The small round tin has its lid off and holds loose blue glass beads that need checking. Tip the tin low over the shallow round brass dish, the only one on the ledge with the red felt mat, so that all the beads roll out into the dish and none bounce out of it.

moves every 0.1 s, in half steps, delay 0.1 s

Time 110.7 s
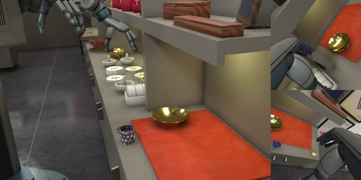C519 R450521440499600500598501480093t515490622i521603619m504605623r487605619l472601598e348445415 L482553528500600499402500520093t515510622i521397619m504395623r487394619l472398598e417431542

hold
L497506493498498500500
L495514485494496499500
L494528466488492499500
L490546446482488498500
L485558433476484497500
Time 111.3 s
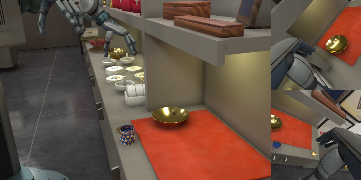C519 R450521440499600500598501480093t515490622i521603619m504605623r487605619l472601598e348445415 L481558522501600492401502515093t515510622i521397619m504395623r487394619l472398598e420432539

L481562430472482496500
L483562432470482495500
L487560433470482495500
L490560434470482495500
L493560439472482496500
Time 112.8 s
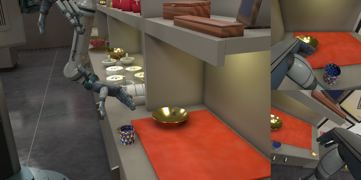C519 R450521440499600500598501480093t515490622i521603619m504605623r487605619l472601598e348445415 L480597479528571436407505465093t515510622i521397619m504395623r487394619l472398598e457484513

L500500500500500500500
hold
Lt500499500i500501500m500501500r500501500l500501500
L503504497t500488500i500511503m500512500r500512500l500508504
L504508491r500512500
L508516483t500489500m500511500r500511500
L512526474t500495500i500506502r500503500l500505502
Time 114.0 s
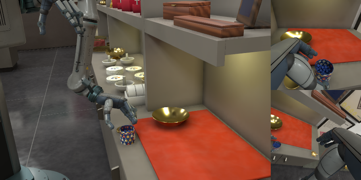C519 R450521440499600500598501480093t515490622i521603619m504605623r487605619l472601598e348445415 L484607470528571436407505465069t515495622i521412623m504409623r488410620l472409604e457494510

L508518481t500501500i500498500m500501500
L505514487
L502508492
L501504496t500501500
L500502498
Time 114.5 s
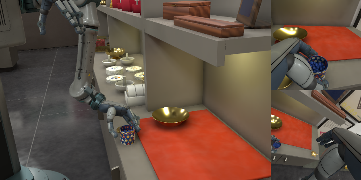C519 R450521440499600500598501480093t515490622i521603619m504605623r487605619l472601598e348445415 L486612465529571436407505464067t515494622i521412623m504411623r488411620l472410604e456499509

hold
hold
Lt500495500i500504500m500505500r500504500l500504501
hold
Li500504500m500505500r500504500
Lt500498500i500505500m500505500r500504500l500499500
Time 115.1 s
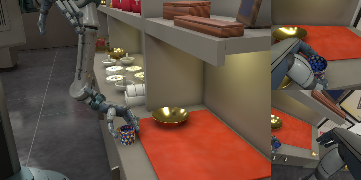C519 R450521440499600500598501480093t515490622i521603619m504605623r487605619l472601598e348445415 L486612465528571436407505464061t515490622i521415623m504415623r488413620l472413605e456500508

Li500505500m500505500r500504500
Lt500498500i500505500m500505500r500505500l501500500
Lt500497500i500505500m500505500r500505500l500503501
Lt500496500i500505500m500505500r500505500
Li500505500m500505500r500505500l500503501
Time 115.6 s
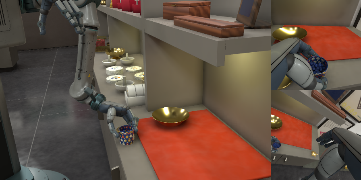C519 R450521440499600500598501480093t515490622i521603619m504605623r487605619l472601598e348445415 L486612465528571436407505464050t515487622i521422623m504422623r488420620l472413605e456500509

Lt500501500i500502500m500505500r500505500l500504501
Lt500495499i500502500m500501500r500506500l500512502
Lt501485497i500506499m500502499
Lt501477495i499510499m500503499
Li499511498m500506498
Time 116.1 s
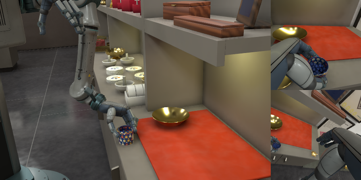C519 R450521440499600500598501480093t515490622i521603619m504605623r487605619l472601598e348445415 L486612465528571436407505464046t515485622i521425623m504425623r488428620l472425607e456500509

L500498500t501479495i499514498m500508498r500504499l500503500
L500490500i500514498r500505499
L502480502t501478495
L505462505i500512499r500503499
L509450506
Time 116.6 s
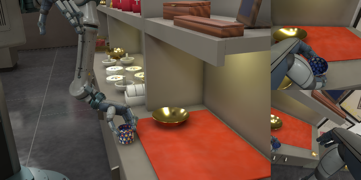C519 R450521440499600500598501480093t515490622i521603619m504605623r487605619l472601598e348445415 L486610465528572436407505464044t515485622i521426623m504426623r487430619l472429608e457498509

L511456507
L510470509
L507486506
hold
hold
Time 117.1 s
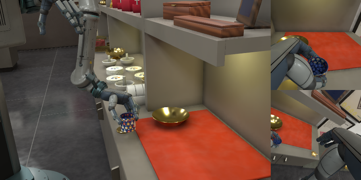C519 R450521440499600500598501480093t515490622i521603619m504605623r487605619l472601598e348445415 L489601467528571436407505465044t515485622i521426623m504426623r487430619l472429608e457489512

L509496506
L522492513504504499500
L539488527511508496500r501501500
L557484540516510493500
L571480547520514492500
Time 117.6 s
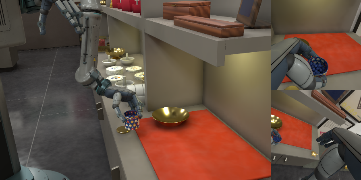C519 R450521440499600500598501480093t515490622i521603619m504605623r487605619l472601598e348445415 L493599470527574438406508468044t515485622i521426623m504426623r487430619l472429608e458486515

L578480553527518492500
L576486552529518490500
L569490547529520490500
L562496541529520490500
L552500534529518490500
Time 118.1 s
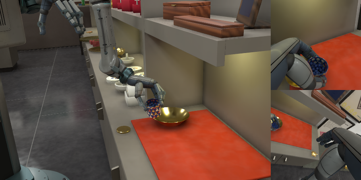C519 R450521440499600500598501480093t515490622i521603619m504605623r487605619l472601598e348445415 L513596484525585453403521487044t515485622i521426623m504426623r488429619l472429608e460481522

L543504528529518490500
L536506521529520490500
L531508517529520490500
L524508514527518488500
L514506509527520488500
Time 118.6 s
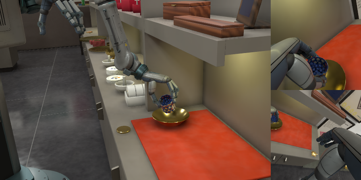C519 R450521440499600500598501480093t515490622i521603619m504605623r487605619l472601598e348445415 L525598492526593472405530512044t515485622i521426623m504426623r488429619l472429608e459483520

L509502504527520488500
L507502504527518488500
L503502503527518490500
L502504502529518490500
L503504503529520488500
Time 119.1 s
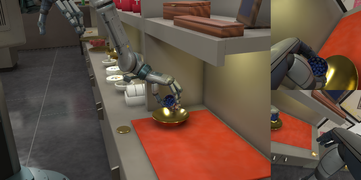C519 R450521440499600500598501480093t515490622i521603619m504605623r487605619l472601598e348445415 L528599494532594491414533538044t515485622i521426623m504426623r488429619l472429608e457485512

L502504500527520488500t502475494i499515497m500509498r500503499l500503500
L502504500525518487500
L502504500523516489500
L502502500518512492500
L502502500511508496500
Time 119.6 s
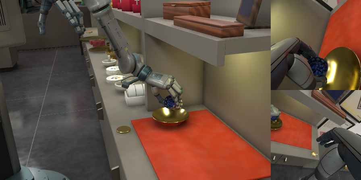C519 R450521440499600500598501480093t515490622i521603619m504605623r487605619l472601598e348445415 L529601495543590508426530560043t515485622i521427623m504427623r488430619l472432608e453488504

L502500500507504497500
L500500500504502499500
hold
hold
hold
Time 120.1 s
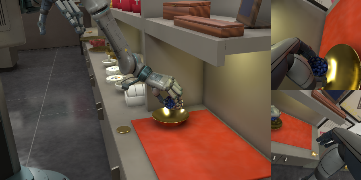C519 R450521440499600500598501480093t515490622i521603619m504605623r487605619l472601598e348445415 L529601496545589512429527565043t515485622i521428623m504427623r488430619l472432608e452489503

hold
hold
hold
L500504500507506497500
L500510500513512495500
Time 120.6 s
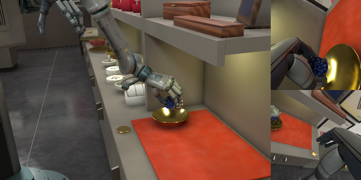C519 R450521440499600500598501480093t515490622i521603619m504605623r487605619l472601598e348445415 L529601496545589512429527565043t515485622i521428623m504427623r488430619l472432608e452489503

L500514498518514492500
L501514496521516490500
L501514496521518490500
L498514498521518488500
L500512498521518488500
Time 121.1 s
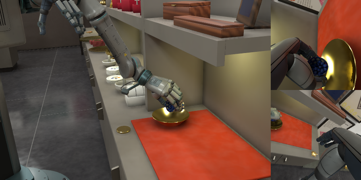C519 R450521440499600500598501480093t515490622i521603619m504605623r487605619l472601598e348445415 L530604495553583520441520578043t515485622i521428623m504427623r488430619l472432608e449495498

L501510496521518488500
L498508498519516490500
L498504500516514491500
L500502498514512491500e503504503
L500502498512510491500
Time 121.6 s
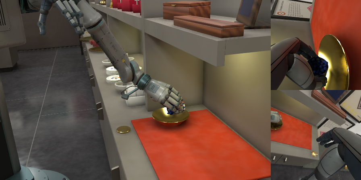C519 R450521440499600500598501480093t515490622i521603619m504605623r487605619l472601598e348445415 L530607495564573524455509589043t515485622i521428623m504427623r488430619l472432608e446500494

L500502500512510492500
L497504497512512492500e497506497
L498502498510510490500
L498502500510510490500e500506500
L498500498510510490500
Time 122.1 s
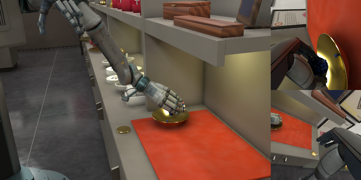C519 R450521440499600500598501480093t515490622i521603619m504605623r487605619l472601598e348445415 L530607495573564525465502594043t515485622i521428623m504427623r488430619l472432608e445502494

L498498500510508490500e500502500
L498498498510508490500
L498496500510510490500e500502500
L496496499510510490500
L498496500510508490500e500502500
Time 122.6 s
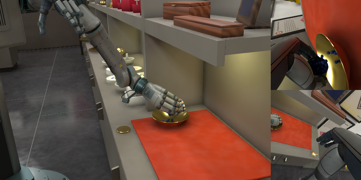C519 R450521440499600500598501480093t515490622i521603619m504605623r487605619l472601598e348445415 L530607494580554524474495596043t515485622i521427623m504427623r488430619l472432608e445503494

L498498500509508490500e502502502
L498498500509508488500e503508503
L496500499509508488500
L498500498509508490500e498506500
L498500498510508490500e502506502
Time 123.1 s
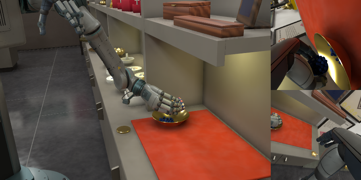C519 R450521440499600500598501480093t515490622i521603619m504605623r487605619l472601598e348445415 L529606494587543522481489597043t515485622i521427623m504427623r488430619l472432608e445505494

L498500500509508488500e502510502
L498502500509508488500e502512502
L498502500509508488500
L498500500509508488500e500508502
L496500499507506487500
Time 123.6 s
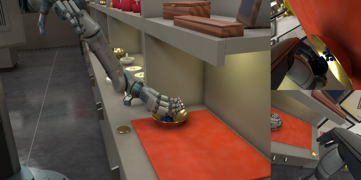C519 R450521440499600500598501480093t515490622i521603619m504605623r487605619l472601598e348445415 L529605494593531519486482597043t515485622i521427623m504427623r488430619l472432608e445508494

L496502499507506485500e500518502
L496502499510508484500e501516504
L496498501508508483500e505512507
L494496501508508483500
L494494499508506481500
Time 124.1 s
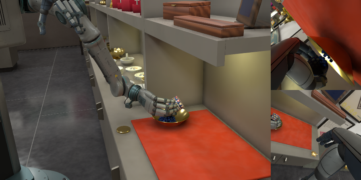C519 R450521440499600500598501480093t515490622i521603619m504605623r487605619l472601598e348445415 L528605494598517514490476597043t515485622i521427623m504427623r488430619l472432608e445511495

L496492499506506481500e496516501
L496492501506506481500e506510510
L498492502506506483500e503510507
L498496502
hold
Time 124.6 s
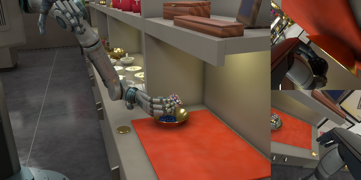C519 R450521440499600500598501480093t515490622i521603619m504605623r487605619l472601598e348445415 L527602494600499509491471595043t515485622i521428623m504427623r488430619l472432608e445515496

L500498500500500498500
hold
hold
hold
hold
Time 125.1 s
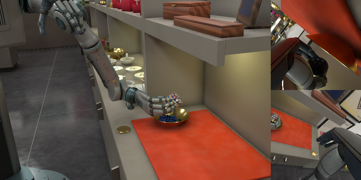C519 R450521440499600500598501480093t515490622i521603619m504605623r487605619l472601598e348444415 L527602494600497509491471595043t515485622i521427623m504427623r488430619l472432608e444515496

hold
hold
L498498498495498503500
L497494497490496506500
L495488495481492510500
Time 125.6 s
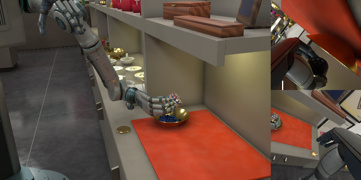C519 R450521440499600500598501480093t515490622i521603619m504605623r487605619l472601598e348444415 L527602494600498509491472596043t515485622i521427623m504427623r488430619l472432608e444515496

L494484492475488513500
L492482492472486516500
L488482491472486516500
L486484491470486516500
L484484488469486518500
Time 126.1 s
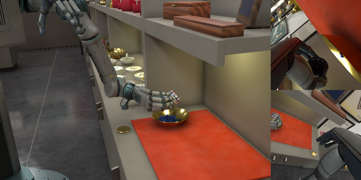C519 R450521440499600500598501480093t515490622i521603619m504605623r487605619l472601598e348444415 L525598492597513518483492598043t515485622i521428623m504427623r488430619l472432608e446507495

L484484488470486516500
L485484486470486516500
L483486486470486516500
L481488485470486516500
L479488485469486518500e512468517
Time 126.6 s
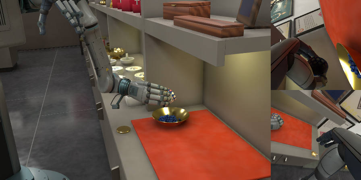C519 R450521440499600500598501480093t515490622i521603619m504605623r487605619l472601598e348444415 L520595488591535524469517593043t515485622i521428623m504427623r488430619l472432608e447497496

L479488485469486518500
L479490485470486516500
L477492482470486516500
L477494484470486516500
L479494485470486516500
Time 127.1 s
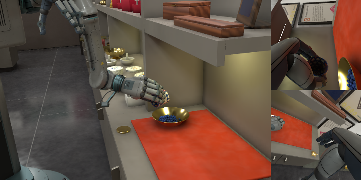C519 R450521440499600500598501480093t515490622i521603619m504605623r487605619l472601598e348445415 L513593484580555523452537580043t515485622i521428623m504427623r488430619l472432608e450489500

L479494485470486516500
L477496484469486518500
L475498484471486518500
L477498484472486516500
L477498484470486516500
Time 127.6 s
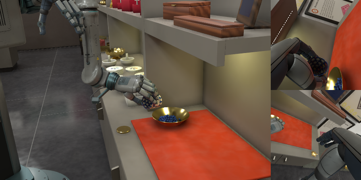C519 R450521440499600500598501480093t515490622i521603619m504605623r487605619l472601598e348445415 L507592479568572514436548560043t515485622i521428623m504427623r488430619l472432608e453485506

L477500484470486516500e516496528
L477502484469486518500
L477504484469486518500
L479506485470486516500
L478508487470486516500
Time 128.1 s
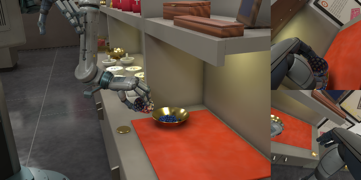C519 R450521440499600500598501480093t515490622i521603619m504605623r487605619l472601598e348445415 L500592474554584500421551535043t515485622i521428623m504427623r488430619l472432608e457484513

L478508489469488518500
L480508489469488518500
L482510488470486516500
L482514488470486516500
L484514490470486516500
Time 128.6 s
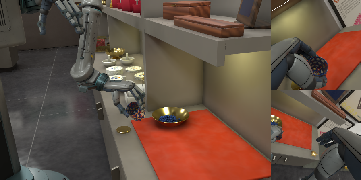C519 R450521440499600500598501480093t515490622i521603619m504605623r487605619l472601598e348445415 L494595470542589481411544510043t515485622i521428623m504427623r488430619l472432608e460487519

L485514493470486516500
L485516493469486518500
L487518495469486518500
L489520495470486516500
L491522496470486516500
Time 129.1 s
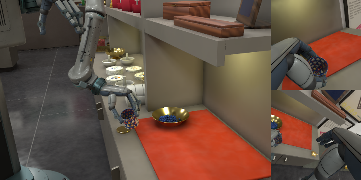C519 R450521440499600500598501480093t515490622i521603619m504605623r487605619l472601598e348445415 L489599467532586460405529486043t515485622i521428623m504427623r488430619l472432608e463493525

L493524496470486516500e509536531
L494526499469486518500
L496528501472488516500
L498528502476490513500
L498530500486494507500
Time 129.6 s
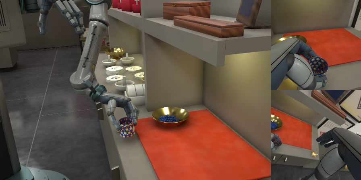C519 R450521440499600500598501480093t515490622i521603619m504605623r487605619l472601598e348445415 L487605466527576441406508468043t515485622i521428623m504427623r488430619l472432608e465503532

L500526500
L500520500
L500512500
hold
hold
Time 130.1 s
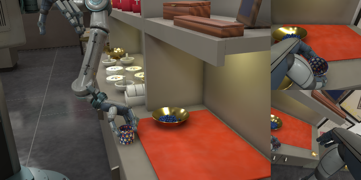C519 R450521440499600500598501480093t515490622i521603619m504605623r487605619l472601598e348445415 L487611466526573437407503465043t515485622i521428623m504427623r488430619l472432608e464509532

hold
Lt501487498i500506499m500504499r500501500
Lt499500500i500499500m499500500r499500500
Lt500502500i500498500m500498500r500498500l500498500
Lt500504500i500496500m500496500r500495500l500495500
Lt500509499i500489500m501488500r501486500l500487499
Lt500519499i500480499m501478500r500477501l500479496
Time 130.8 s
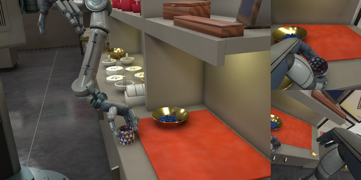C519 R450521440499600500598501480093t515490622i521603619m504605623r487605619l472601598e348445415 L487611465526573437407503465051t515489622i521423623m503423623r487426619l472429608e464509532

Lt500521499i500476496m500474500r500474501l499477493
Lt500514500i500482496m500482500l500483494
Lt500505500
Lr500497500l500493497
L499496504r500496499
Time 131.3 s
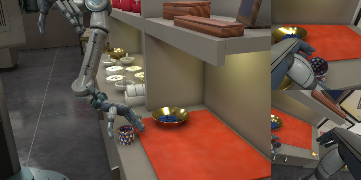C519 R450521440499600500598501480093t515490622i521603619m504605623r487605619l472601598e348445415 L487611465526573437406503465093t515510622i521397619m504395623r487398620l472402600e464509532

L496486509
L491470521
L486454534
L481436545
L478424552e503438566
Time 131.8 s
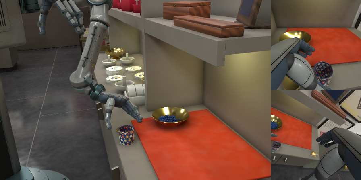C519 R450521440499600500598501480093t515490622i521603619m504605623r487605619l472601598e348445415 L485603471526573437406503465093t515510622i521396619m504395623r487394619l472398598e466503537

L480422553e498440573
L483430547e492446570
L485446538
L488466524
L495482513
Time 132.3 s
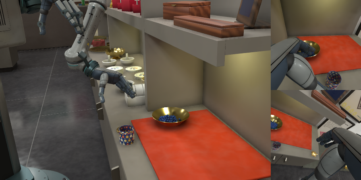C519 R450521440499600500598501480093t515490622i521603619m504605623r487605619l472601598e348445415 L480585484526573437406503465093t515510622i521396619m504395623r487394619l472398598e464488554

hold
L500500500
hold
hold
hold
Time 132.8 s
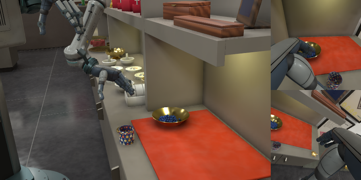C519 R450521440499600500598501480093t515490622i521603619m504605623r487605619l472601598e348445415 L479583484526573437406503465093t515510622i521396619m504395623r487394619l472398598e464486557

hold
hold
hold
hold
hold
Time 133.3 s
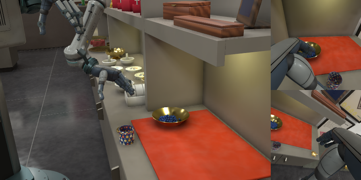C519 R450521440499600500598501480093t515490622i521603619m504605623r487605619l472601598e348445415 L479583484526573437406503465093t515510622i521396619m504395623r487394619l472398598e464486557

done
